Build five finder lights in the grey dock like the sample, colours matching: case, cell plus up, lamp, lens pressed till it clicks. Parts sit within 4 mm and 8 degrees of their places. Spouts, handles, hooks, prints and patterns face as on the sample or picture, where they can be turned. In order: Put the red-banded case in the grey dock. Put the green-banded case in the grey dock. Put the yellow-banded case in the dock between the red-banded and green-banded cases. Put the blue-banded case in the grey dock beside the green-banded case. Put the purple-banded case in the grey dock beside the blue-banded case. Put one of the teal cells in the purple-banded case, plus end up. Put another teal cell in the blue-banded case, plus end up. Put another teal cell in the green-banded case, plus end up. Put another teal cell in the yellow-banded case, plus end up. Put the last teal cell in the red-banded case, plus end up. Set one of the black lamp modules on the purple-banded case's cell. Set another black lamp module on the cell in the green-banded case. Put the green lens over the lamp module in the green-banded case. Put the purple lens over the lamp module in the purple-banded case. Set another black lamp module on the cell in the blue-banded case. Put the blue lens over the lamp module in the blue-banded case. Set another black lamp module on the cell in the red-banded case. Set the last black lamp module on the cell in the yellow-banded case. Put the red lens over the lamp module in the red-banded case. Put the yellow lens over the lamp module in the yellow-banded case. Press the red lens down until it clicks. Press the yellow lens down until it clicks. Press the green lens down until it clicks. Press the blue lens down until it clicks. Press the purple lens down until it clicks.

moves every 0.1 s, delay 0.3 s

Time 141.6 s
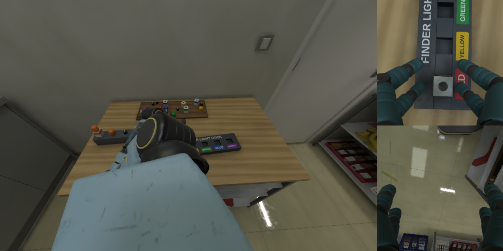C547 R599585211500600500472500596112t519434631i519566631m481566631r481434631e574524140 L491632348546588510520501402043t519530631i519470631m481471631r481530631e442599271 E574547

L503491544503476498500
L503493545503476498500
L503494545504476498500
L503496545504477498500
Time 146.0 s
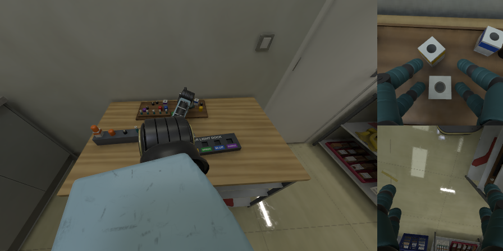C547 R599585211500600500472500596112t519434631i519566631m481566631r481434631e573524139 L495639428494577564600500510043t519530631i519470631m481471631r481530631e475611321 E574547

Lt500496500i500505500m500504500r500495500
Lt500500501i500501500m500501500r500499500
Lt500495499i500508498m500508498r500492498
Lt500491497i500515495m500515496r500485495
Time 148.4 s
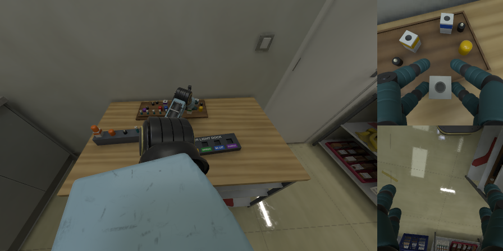C547 R599585211500600500472500596112t519434631i519566631m481566631r481434631e573524140 L503626410517576562596501473025t519521631i519479631m481478631r481522631e465612310 E574547

L516499457500524500500m500505499
L515499457499524500500r500494499
L515500457499525500500
L515501457499525499500
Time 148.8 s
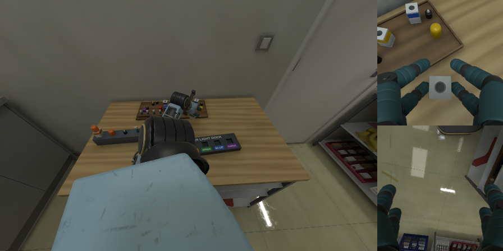C547 R599585211500600500472500596112t519434631i519566631m481566631r481434631e573524140 L509625396533576555585501448025t519521631i519479631m481478631r481522631e459612302 E574547

L516502457499525499500
L516502457499524499500m500506499
L516503456499524500500
L515504456500525500500
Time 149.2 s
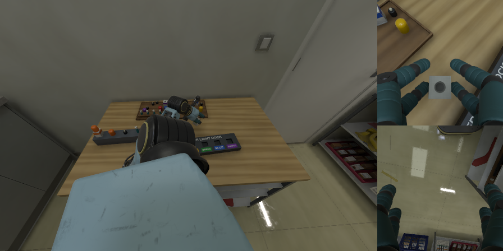C547 R599585211500600500472500596112t519434631i519566631m481566631r481434631e573524140 L514625381547577544568501427025t519521631i519479631m481478631r481522631e453610295 E574547

L514506457500525500500
L514508458499524499500r500494499
L513511462499523500500r500493498
L510514469499518500500
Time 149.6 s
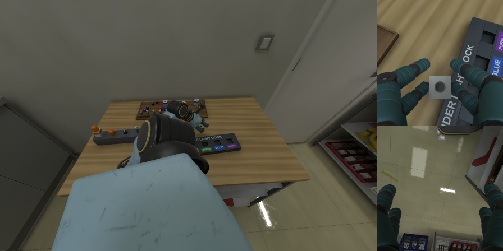C547 R599585211500600500472500596112t519434631i519566631m481566631r481434631e573524140 L520626367557577530546501411025t519521631i519479631m481478631r481522631e450608290 E574547

L506515479499513500500m500507499
L503512488m500507498
hold
hold
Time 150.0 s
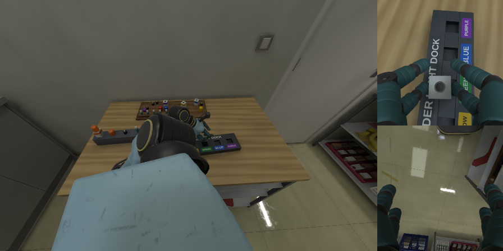C547 R599585211500600500472500596112t519434631i519566631m481566631r481434631e573524140 L525629354562577514521501402025t519521631i519479631m481478631r481521631e447606287 E574547

hold
Lm500507498
hold
Lm500508498
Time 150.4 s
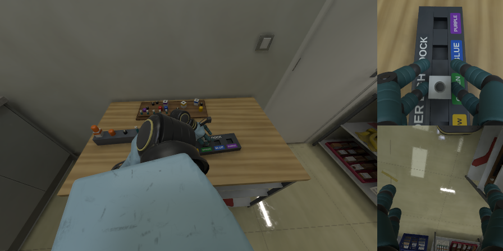C547 R599585211500600500472500596112t519434631i519566631m481566631r481434631e573524140 L526633351563577510515500401025t519521631i519479631m481478631r481521631e447606286 E574547

hold
L498499501
hold
hold
Lm500508497r500492497
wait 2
L499502499
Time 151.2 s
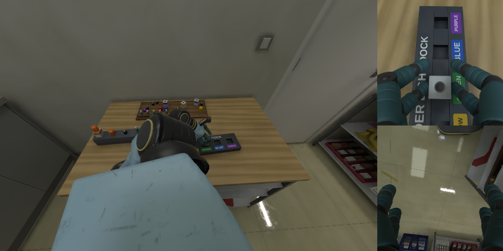C547 R599585211500600500472500596112t519434631i519566631m481566631r481434631e573524140 L526633351563577510516500401025t519521631i519479631m481479631r481521631e447606286 E574547

L499504498
L499505498
L499506499m500509498
L499507499r500492498
L499508499
L499508499
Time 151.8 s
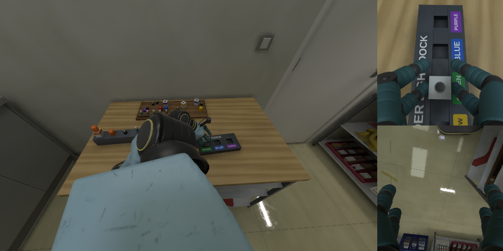C547 R599585211500600500472500596112t519434631i519566631m481566631r481434631e573524140 L526634351563577510515500401025t519521631i519479631m481479631r481521631e447606285 E574547

L499508500
L499506500r500491498
hold
hold
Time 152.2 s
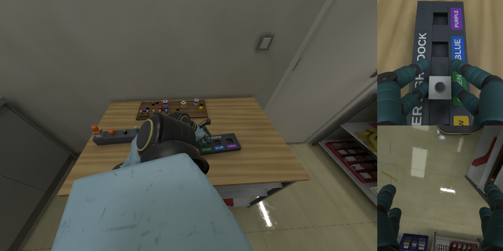C547 R599585211500600500472500596112t519434631i519566631m481566631r481434631e573524140 L526636351563577510515500401025t519521631i519479631m481479631r481522631e447606284 E574547

hold
Lt500509500i500491500m500499499r500501499
Lm500497499r500502499
Lm500496499r500504499
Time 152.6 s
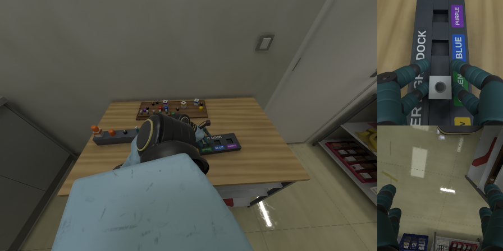C547 R599585211500600500472500596112t519434631i519566631m481566631r481434631e573524140 L526638351563577510516500401025t519521631i519479631m481479631r481522631e447606284 E574547

Lm500495499r500504499
Lm500494501r500505501
Lr500505501
hold
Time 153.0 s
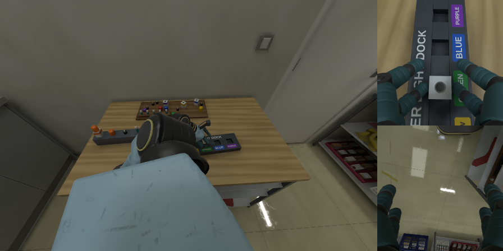C547 R599585211500600500472500596112t519434631i519566631m481566631r481434631e573524140 L526638351563577510516500401042t519529631i519471631m481476630r481524630e447606284 E574547

hold
L499489500m500499500
L498478504500499500500
L492473521500496501500
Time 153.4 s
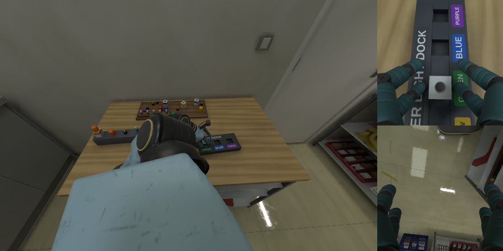C547 R599585211500600500472500596112t519434631i519566631m481566631r481434631e573524140 L526638351563577510516500401043t519530631i519470631m481471631r481529631e447606284 E574547

L485476539499491502500
L480482555499488503500
L478487563498486503500
L477491565498485504500
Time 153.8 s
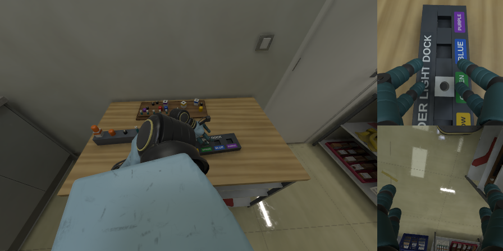C547 R599585211500600500472500596112t519434631i519566631m481566631r481434631e573524140 L524632355562577511518500402043t519530631i519470631m481470631r481530631e447606287 E574547

L476494566498485504500
L476496566499484504500
L475497566499484504500
L475498566499484504500e508486542
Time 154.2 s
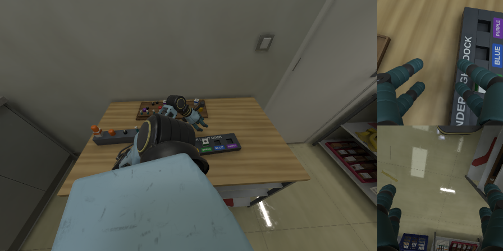C547 R599585211500600500472500596112t519434631i519566631m481566631r481434631e573524140 L517628375557580518533498405043t519530631i519470631m481470631r481530631e448606300 E574547

L475500566499485504500
L475501566499485505500
L475502566499485505500
L476503566499484505500
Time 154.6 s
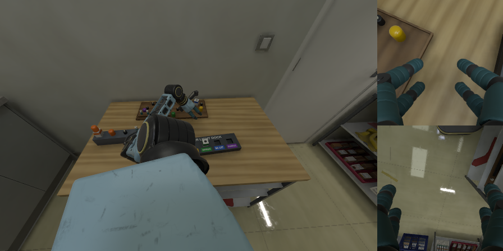C547 R599585211500600500472500596112t519434631i519566631m481566631r481434631e573524140 L509627397550583525548497412043t519530631i519470631m481470631r481530631e451603314 E574547

L475505565499484505500
L476508564499485504500
L477511560499486504500
L481513549500488504500
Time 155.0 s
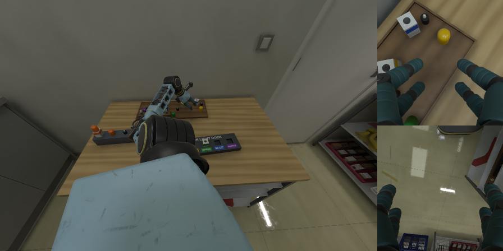C547 R599585211500600500472500596112t519434631i519566631m481566631r481434631e573524139 L501628419541586530562497422043t519530631i519470631m481470631r481530631e456596329 E574547

L485514535501490504500
L490510519501494503500
L494506508
hold
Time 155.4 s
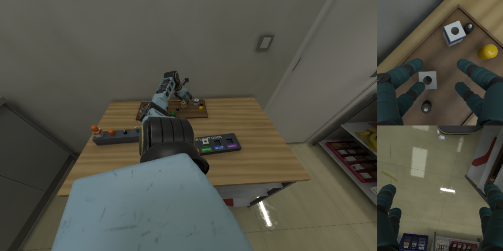C547 R599585211500600500472500596112t519434631i519566631m481566631r481434631e573524139 L495632438534588534573498432043t519530631i519470631m481470631r481530631e465586342 E574547

L498500500
hold
hold
L499505498
L499511498
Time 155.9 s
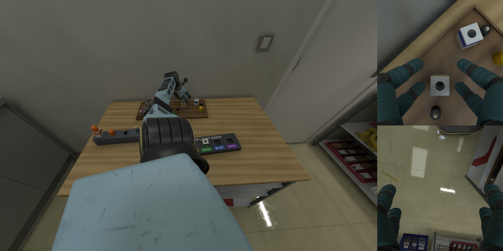C547 R599585211500600500472500596112t519434631i519566631m481566631r481434631e573524139 L493634442531588535576500435043t519530631i519470631m481470631r481530631e469582346 E574547

L499515498
L499515498
L499510498
hold
hold
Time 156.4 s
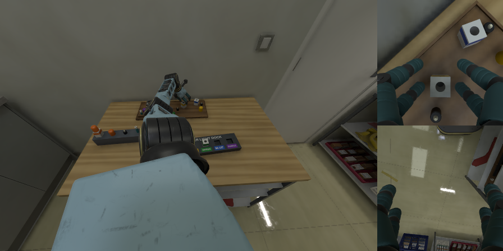C547 R599585211500600500472500596112t519434631i519566631m481566631r481434631e573524139 L493637442531588535576500435043t519530631i519470631m481470631r481530631e470583346 E574547

hold
L499499499
hold
hold
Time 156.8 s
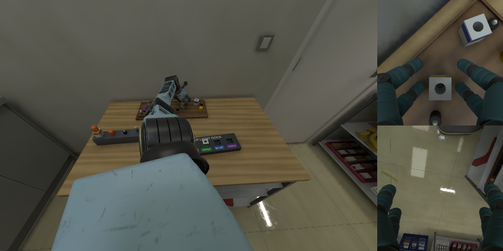C547 R599585211500600500472500596112t519434631i519566631m481566631r481434631e573524139 L492640442531588536576500435043t519530631i519470631m481470631r481530631e470583346 E574547

hold
hold
hold
L500498498
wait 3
Lt500494500i500505500m500505500r500495500
hold
Lt500494500i500505500m500505500r500495500
Lt500495500i500505500m500505500r500495500
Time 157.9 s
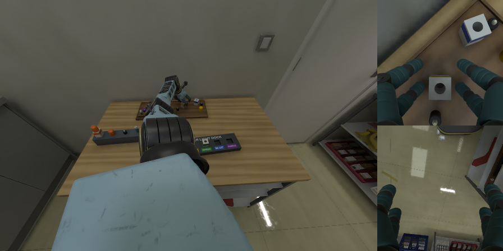C547 R599585211500600500472500596112t519434631i519566631m481566631r481434631e573524139 L493640442530588536576500435043t519530631i519470631m481470631r481530631e470583346 E574547

Lt500497499i500504499m500503499r500497499
Lt500492498i500512497m500511497r500489497
Lt500497499i500504499m500504499r500496499
Lt500495499i500508498m500509498r500491498
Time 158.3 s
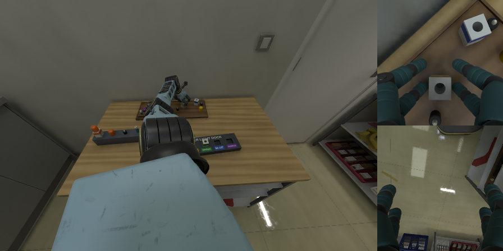C547 R599585211500600500472500596112t519434631i519566631m481566631r481434631e573524139 L493640442531588536576500435031t519523631i519476631m481475631r481524631e470583346 E574547

Lt500504501i500496502m500501501r500499501
Lt500504501
hold
Li500498500m500502500
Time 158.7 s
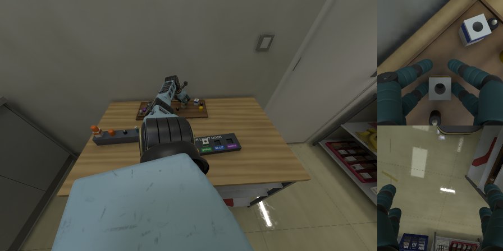C547 R599585211500600500472500596112t519434631i519566631m481566631r481434631e573524139 L493640442531588536576500435016t519517630i519484629m481478631r481522631e470583346 E574547

Li500499500r500498500
L499493499m500503500
L499482499r500497499
L502473489500502500500m500503499
L505468472500506500500m500503499e472513480
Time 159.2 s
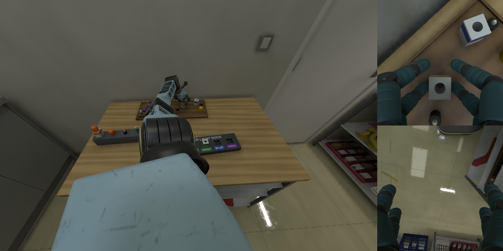C547 R599585211500600500472500596112t519434631i519566631m481566631r481434631e573524139 L493640442531588535576500435025t519521631i519479631m481478632r481522632e470583346 E574547

L508472452500510500500m500504499r500497499e464522469
L509477439500513500500m500504499e463526461
L509484432500515500500r500496499e467526458
L510489430500516499500e472524457
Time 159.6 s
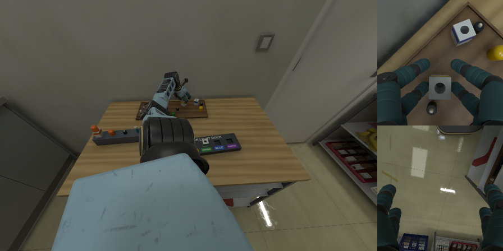C547 R599585211500600500472500596112t519434631i519566631m481566631r481434631e573524139 L494632437532588535573500432025t519521631i519479631m481478632r481522631e466585343 E574547

L511493429499516499500m500504498e476521457
L511496428499516499500e479518458
L511497428498516500500m500504498r500495499e481515458
L511498428499516500500e483512458
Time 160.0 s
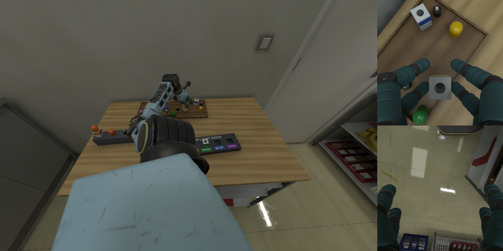C547 R599585211500600500472500596112t519434631i519566631m481566631r481434631e573524139 L497627416536588530562501421025t519521631i519479631m481478632r481522631e454594330 E574547

L512499428499516499500m500505499e484510457
L512501428499516499500
L512503428498516499500
L512504428498516500500
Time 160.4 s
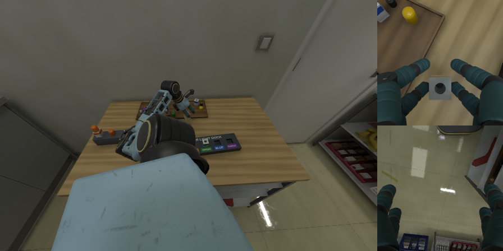C547 R599585211500600500472500596112t519434631i519566631m481566631r481434631e573524140 L501626392541588523547502412025t519521631i519479631m481478631r481522631e448599316 E574547

L511507429498516500500r500494498
L511509431499516499500
L509513441499514499500
L507516455499510499500m500506499
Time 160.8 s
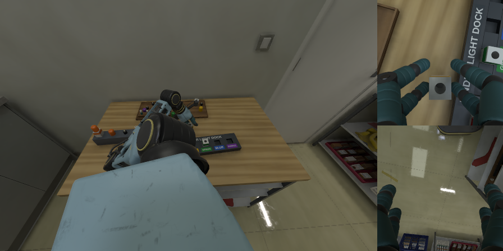C547 R599585211500600500472500596112t519434631i519566631m481566631r481434631e573524140 L505627369544588516531501405025t519521631i519479631m481478631r481522631e443601301 E574547

L505515472499507499500
L502510486
L501505495
Lm500507499
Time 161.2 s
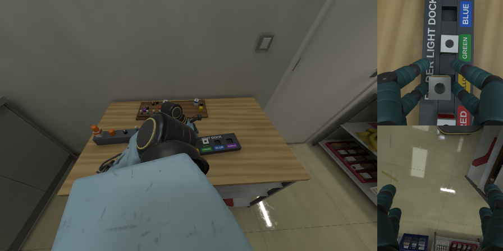C547 R599585211500600500472500596112t519434631i519566631m481566631r481434631e573524140 L508631351546588509517501402025t519521631i519479631m481478631r481521631e441601286 E574547

hold
hold
Lm500507498r500494499
hold
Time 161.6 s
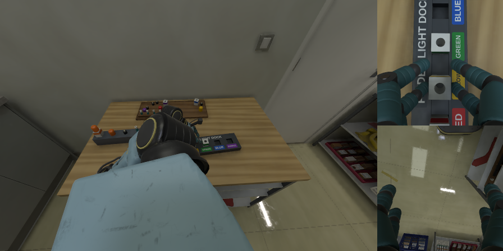C547 R599585211500600500472500596112t519434631i519566631m481566631r481434631e573524140 L509633349547588507515500401025t519521631i519479631m481478632r481522631e441601283 E574547

L499500500
Lr500493498
hold
L499500500r500492498
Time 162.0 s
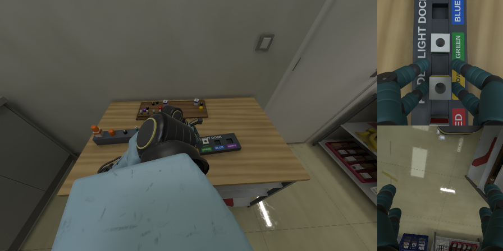C547 R599585211500600500472500596112t519434631i519566631m481566631r481434631e573524140 L509633349547588507515500401025t519521631i519479631m481479632r481522631e441601283 E574547

hold
Lm500507497
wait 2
L498501499r500492498
L497503499500499500500
L497503499m500507498
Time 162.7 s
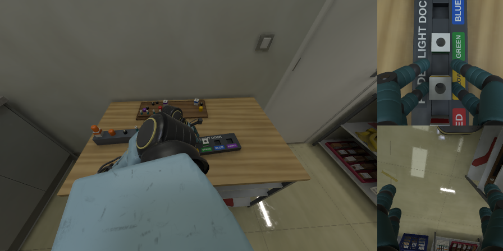C547 R599585211500600500472500596112t519434631i519566631m481566631r481434631e573524140 L509633349547588507515500401025t519521631i519479631m481479631r481522631e441601283 E574547

hold
L499502500r500491497
L499504500
L499506500
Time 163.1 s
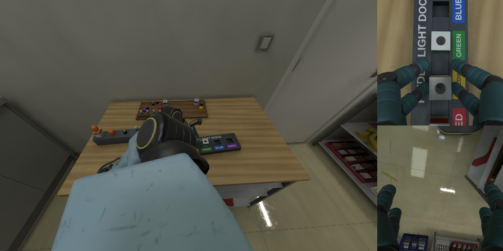C547 R599585211500600500472500596112t519434631i519566631m481566631r481434631e573524140 L508634349547588508516500401025t519521631i519479631m481479631r481522631e441601282 E574547

L499508499
L499509499
L499509499m500508499
hold
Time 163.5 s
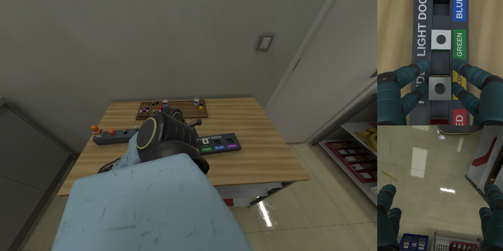C547 R599585211500600500472500596112t519434631i519566631m481566631r481434631e573524140 L508635349547588508516500401025t519521631i519479631m481478631r481521631e441601282 E574547

hold
hold
Lt500506500i500494500m500502499r500498499
Lt500509500i500491500m500498499r500503499
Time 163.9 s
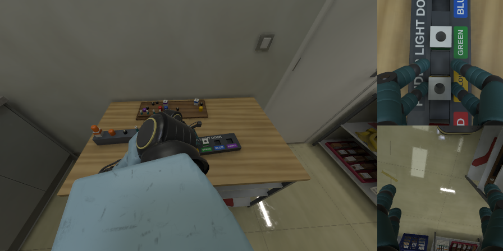C547 R599585211500600500472500596112t519434631i519566631m481566631r481434631e573524140 L508638349547588508516500401025t519521631i519479631m481478631r481521631e441601281 E574547

Lm500496499r500504499
Lm500495499r500505499
Lm500495500r500506501
Lm500496500r500505501
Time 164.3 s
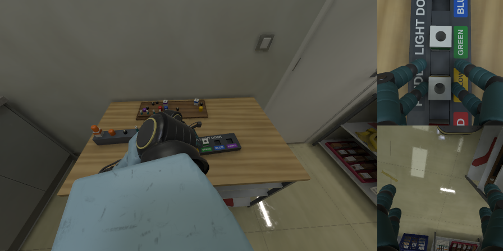C547 R599585211500600500472500596112t519434631i519566631m481566631r481434631e573524140 L508638349547588508516500401038t519528631i519473631m481477631r481523630e441601281 E574547

Lm500497501
hold
hold
L499490501r500501500
